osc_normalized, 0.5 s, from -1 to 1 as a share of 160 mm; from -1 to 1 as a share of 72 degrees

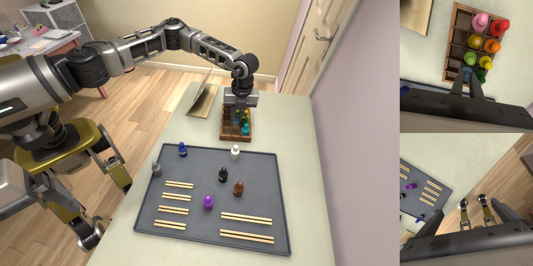R 403 16 267, 0 0 -100, 0 -100 0, 110. L 307 586 73, 0 0 -100, 70 72 0, 14. Base. Camera 623 184 560, -54 38 -75, 62 79 -4

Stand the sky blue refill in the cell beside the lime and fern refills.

[0.000, 0.000, 0.000, 0.000, 0.000, 0.000, -1.00, -0.003, 0.004, -0.021, 0.000, 0.000, 0.000, 0.52, 0.000, 0.000, 0.000]
